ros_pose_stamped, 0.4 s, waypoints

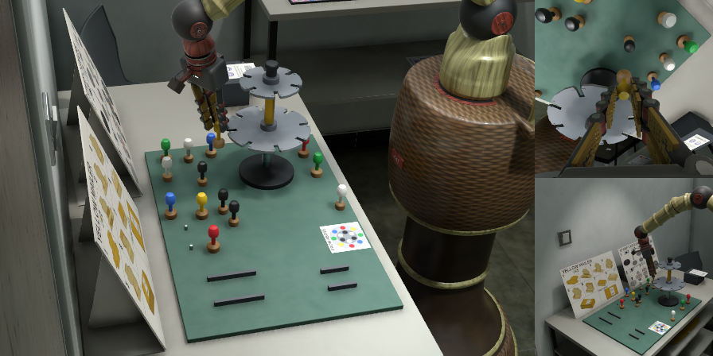R 656 -28 175, -22 -13 -97, 53 -85 -1, 22. Base. Camera 1055 1433 1146, -27 -76 -60, -95 31 4
pose: {position: {x: 0.6560, y: -0.0283, z: 0.1754}, orientation: {x: 0.952, y: 0.276, z: -0.126, w: 0.031}}
gripper: {position: 0.0216}
base: {forward: 0.0000, left: 0.0000, turn_left: 0.000}

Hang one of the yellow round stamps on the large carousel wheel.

pose: {position: {x: 0.6546, y: -0.0307, z: 0.1761}, orientation: {x: 0.954, y: 0.269, z: -0.129, w: 0.031}}
gripper: {position: 0.0176}
base: {forward: 0.0009, left: 0.0005, turn_left: 0.000}
